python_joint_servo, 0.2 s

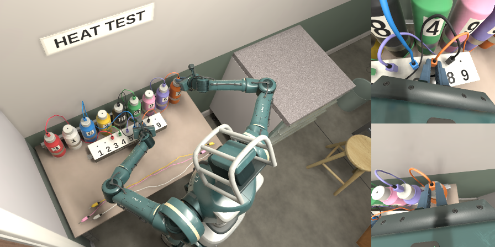R joints 100 66 -110 109 45 -52 69, 576 -338 217, 74 -8 -67, -10 -99 0, 13. L joints 70 18 -99 89 27 -45 65, 555 -55 72, 62 -41 -67, -55 -83 0, 13. Torso joints 403. Base. Camera 47 435 1545, 21 -41 -89, -71 -69 15
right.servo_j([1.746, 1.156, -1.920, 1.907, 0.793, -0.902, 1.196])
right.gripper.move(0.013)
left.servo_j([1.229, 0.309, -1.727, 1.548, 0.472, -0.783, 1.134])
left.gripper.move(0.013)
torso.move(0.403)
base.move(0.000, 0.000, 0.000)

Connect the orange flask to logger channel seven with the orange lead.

right.servo_j([1.747, 1.160, -1.918, 1.912, 0.789, -0.903, 1.198])
right.gripper.move(0.000)
left.servo_j([1.229, 0.314, -1.723, 1.558, 0.464, -0.786, 1.138])
left.gripper.move(0.000)
torso.move(0.405)
